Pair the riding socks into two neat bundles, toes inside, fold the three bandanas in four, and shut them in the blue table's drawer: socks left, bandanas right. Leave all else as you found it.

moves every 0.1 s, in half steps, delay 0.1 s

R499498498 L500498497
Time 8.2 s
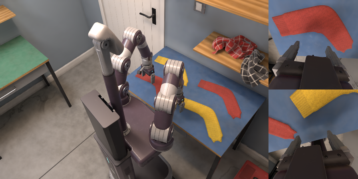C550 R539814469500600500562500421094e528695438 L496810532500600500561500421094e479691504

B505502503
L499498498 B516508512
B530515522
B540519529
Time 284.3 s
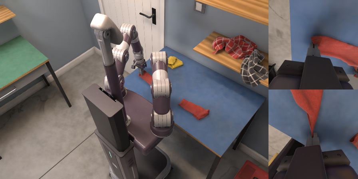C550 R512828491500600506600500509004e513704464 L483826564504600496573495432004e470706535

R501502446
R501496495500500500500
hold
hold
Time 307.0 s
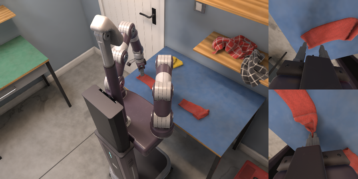C550 R520822508493597524596500528004e520706459 L484816554505600498522497402046e470696527

R499500494504490502500 L515498482500530493500
R500500493503490501500 L517498481500530493503
R500500493503488501500 L517498478500530496500
R499502494504488502500 L518498476500530496500
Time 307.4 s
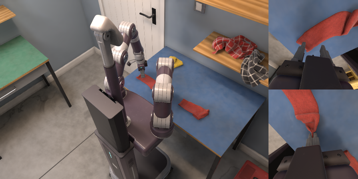C550 R519823507490596526594500535004e520708456 L488816550509600497498497400053e471696525

R500500496505488501500 L520500475499530494500
R498498497504488500500 L520500475499530494505
R498500497503490501500 L519500473499530494500
R500500496504490502500 L521500472499530494500
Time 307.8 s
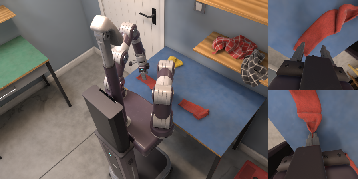C550 R519823506487595527590500543004e521710453 L492817545512599494475497403058e473696524

R500498496504488502500 L522500471500532493500
R500498496503488501500 L524500470500530493504
R498500497504488500500 L523502468499530494500
R498498497505488501500 L523502468499530494500
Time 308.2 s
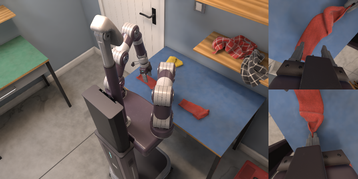C550 R519823506484594528586500551004e521711451 L497817539514598490453498412062e476696522

R499498498504490502500 L523502468500528496500
R499498498503492501500 L521502472500524496503
R499498498502494499500 L515502478498518497500
R499498498502494499500 L510500485498512497500
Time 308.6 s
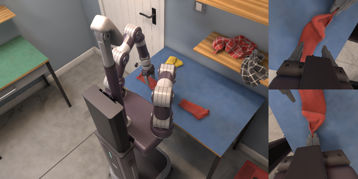C550 R519823506481594529583499556004e522712450 L502818533515598487438499422065e479697520

L507500492501506497500
L502498496
L499498498500500500500
L499498498
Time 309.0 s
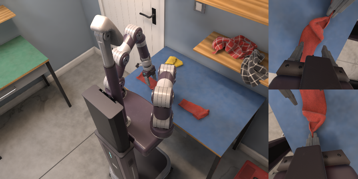C550 R519823506481594529582499557004e522712449 L503818532516598487436500423065e479697519

hold
hold
L500504496
L499512494
L498518492
